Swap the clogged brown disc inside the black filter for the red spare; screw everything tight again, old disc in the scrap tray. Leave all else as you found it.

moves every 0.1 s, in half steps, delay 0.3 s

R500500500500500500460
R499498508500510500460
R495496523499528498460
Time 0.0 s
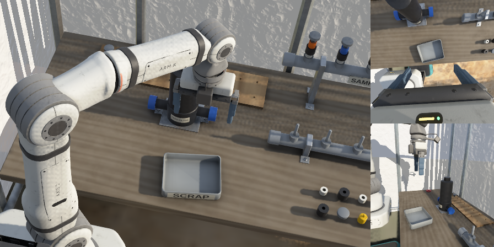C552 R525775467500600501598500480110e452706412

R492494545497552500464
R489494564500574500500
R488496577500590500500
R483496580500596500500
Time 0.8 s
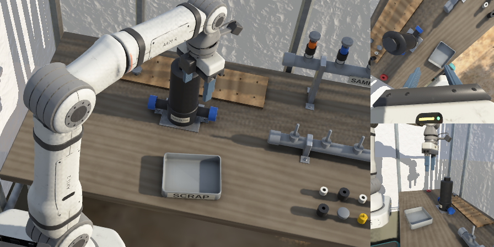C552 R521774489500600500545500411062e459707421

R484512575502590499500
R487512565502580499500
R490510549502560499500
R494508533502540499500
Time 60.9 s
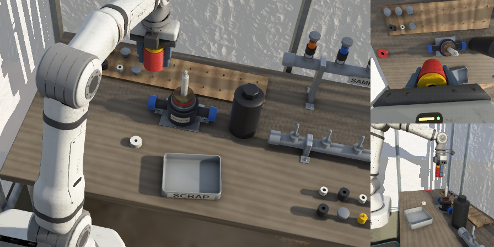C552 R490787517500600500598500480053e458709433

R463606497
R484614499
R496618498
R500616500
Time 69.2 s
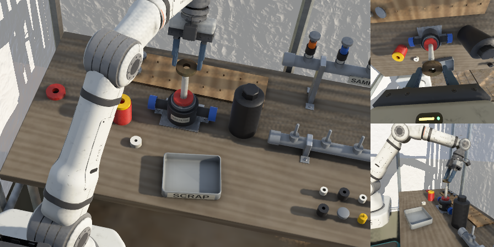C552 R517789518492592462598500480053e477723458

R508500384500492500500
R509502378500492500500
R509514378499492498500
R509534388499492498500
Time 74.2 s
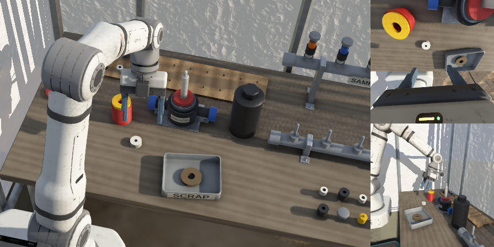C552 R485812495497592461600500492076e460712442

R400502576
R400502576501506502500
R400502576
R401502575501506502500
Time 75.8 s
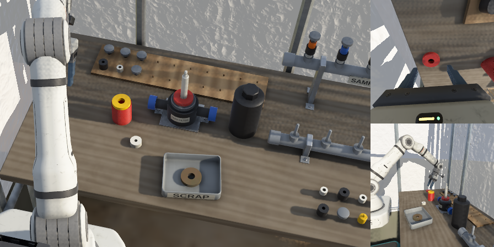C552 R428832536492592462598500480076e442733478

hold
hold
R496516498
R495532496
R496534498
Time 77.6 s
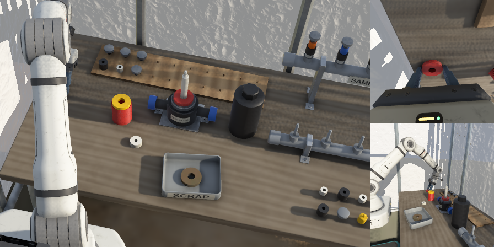C552 R427839536492592462598500480053e441735480

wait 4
R500476500
R500450500
R500418500
R502396499
R509380499
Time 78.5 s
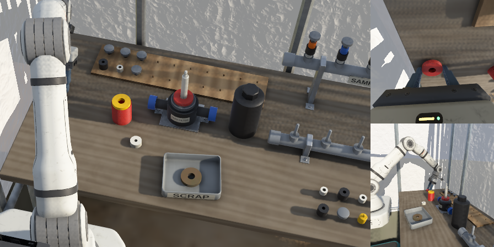C552 R427834536492592462598500480053e441733478

R518378497
R535384495
R555394491
R578412486
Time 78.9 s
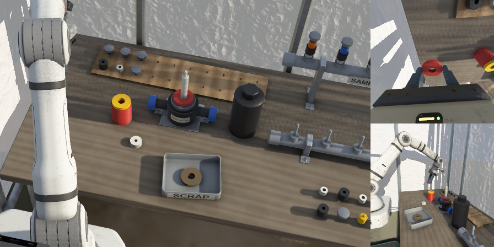C552 R429810536492592462598500480053e443726470

R598432482
R610456479
R617474478
R621488478
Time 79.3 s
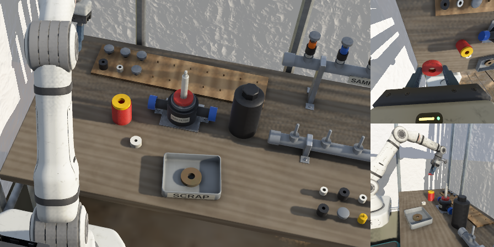C552 R445791533492592462598500480053e449722463

R623496477497500500500
R623500477
R621502478
R621500478
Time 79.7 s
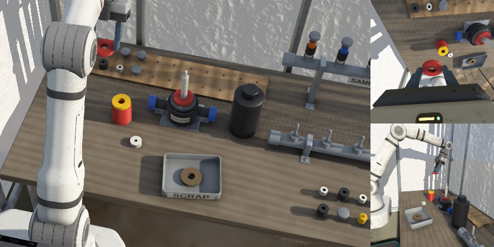C552 R471787528492592462598500480053e459720460

R620500479
R613500479
R599502481
R580504485
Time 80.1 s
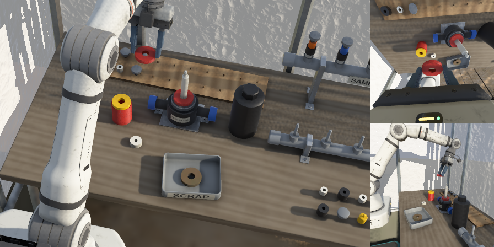C552 R497787523492592462598500480053e469722460

R559510490
R533520494
R513524498
R504516499
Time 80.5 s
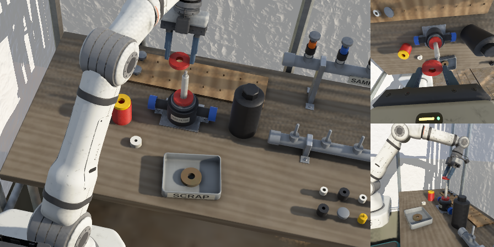C552 R515788520492592462598500480053e477725461

hold
hold
hold
R499512498
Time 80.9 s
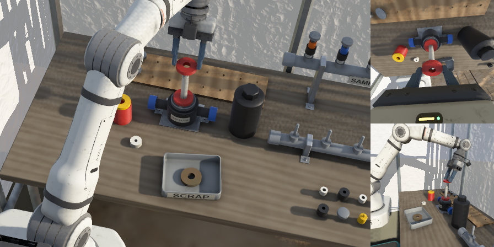C552 R517792520492592462598500480053e478726462

R498522497
R499528498
R499530498
R500536500
R500542500
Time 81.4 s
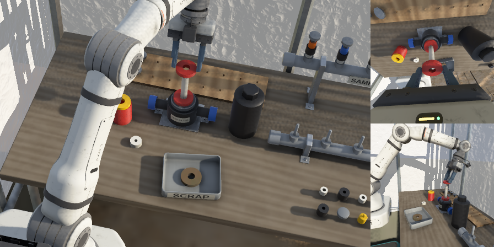C552 R517795520492592462598500480053e478726462

R500548500
R499550498
R500552500
R500550500
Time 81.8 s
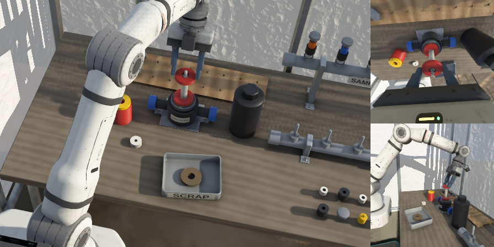C552 R517803520492592461598500480053e479727463

R500542500
R500532500
R500522500
R500516500
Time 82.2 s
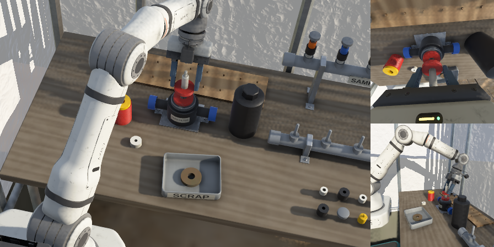C552 R517814520492592461598500480053e480729466

hold
hold
hold
R499500498501500502523
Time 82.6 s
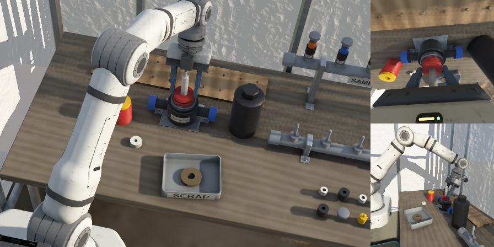C552 R517819520492592462598500480053e480730467

hold
R500500500500500500500
hold
hold
hold
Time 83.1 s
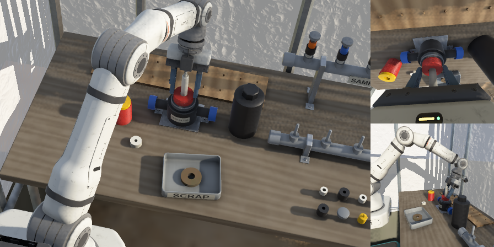C552 R517819519492592462598500480058e480730466

hold
hold
R500478500
R500452500
R500422500
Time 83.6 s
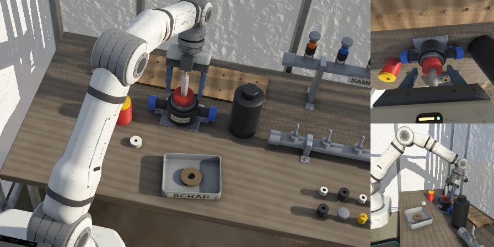C552 R517819520492592462598500480076e480730466

R500404500
R499404498
R496414498
R482434498504500499500
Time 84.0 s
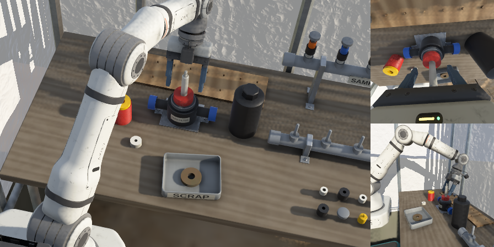C552 R517807520492592462598500480076e478727463

R464452498510500497500
R444472493515500497500
R425488492519500496500
R405498491525500494500
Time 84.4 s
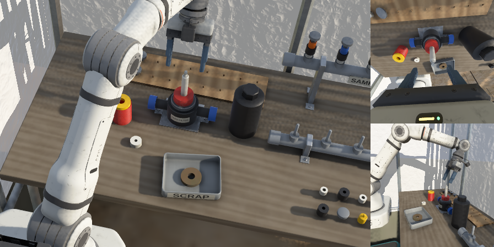C552 R514790519493593464598500480076e474722458

R391504491530500494500
R390522490530500494500
R401542492527500496500
R424570493520500498500
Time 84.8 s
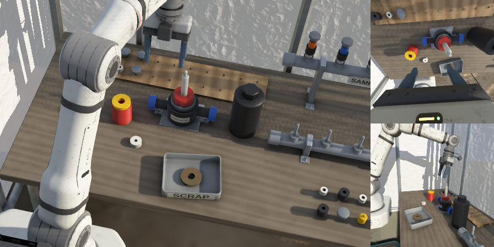C552 R497788518496598480598499480076e462713443

R449590494514500500500
R474592499507500500500
R490582500
R498560501
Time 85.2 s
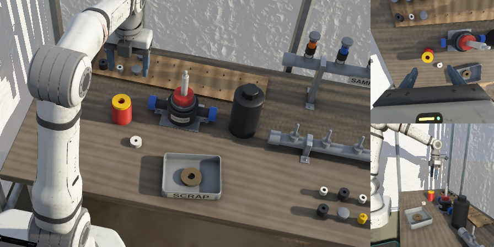C552 R478799516500600497598500480076e455709433

R500538500
R500518497
hold
hold
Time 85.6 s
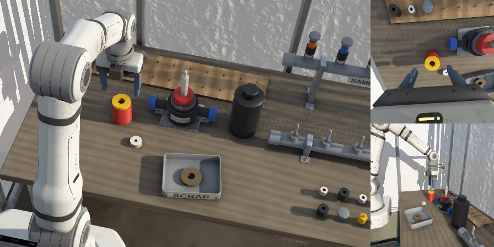C552 R475815516500600499598500479076e456710438

hold
R500522500
R500548500
R498568501
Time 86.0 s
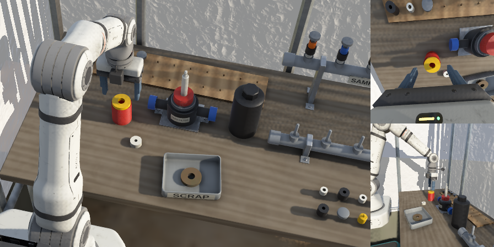C552 R475817515500600499598500479076e456711438

R498574501
R498568501
R500556500
R499538498
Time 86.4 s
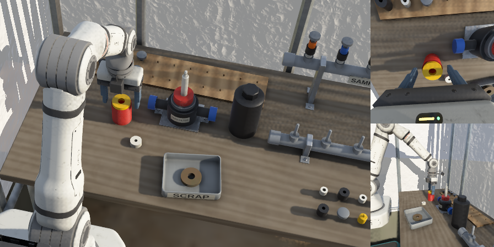C552 R475830516500600499598500479076e458713446

R500522500
R500510500
hold
hold
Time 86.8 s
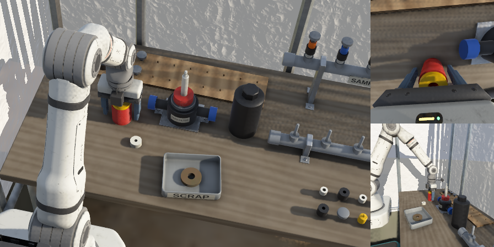C552 R475839516500600499598500479076e459716451

hold
R500500500502500499470
hold
hold
hold
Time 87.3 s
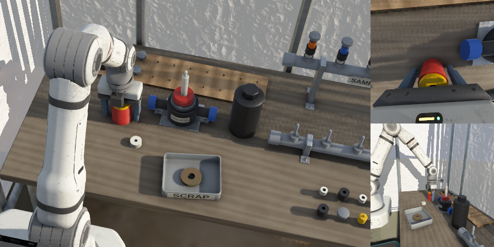C552 R475839516500600499598500479076e459716451

hold
hold
hold
hold
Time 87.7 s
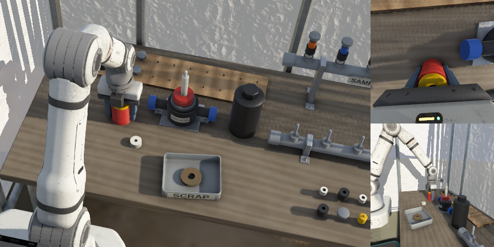C552 R475839516500600500598500479054e459716451

R500498500500500500490
hold
hold
R500500500
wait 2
R500476500
R500450500
R500418500
R500396500
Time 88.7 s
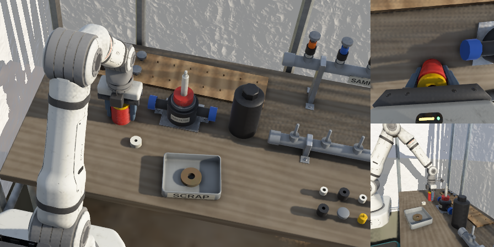C552 R475838516500600500598500479053e459715450

R500382500
R503380500
R511382502
R524390503
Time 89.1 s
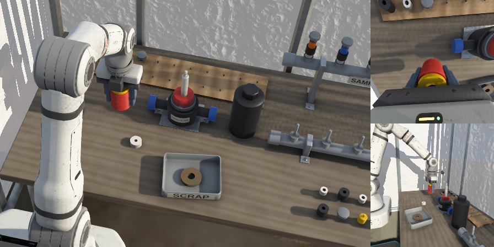C552 R475817516500600500598500479053e456710438

R552406505
R579426508
R600456510
R610480510
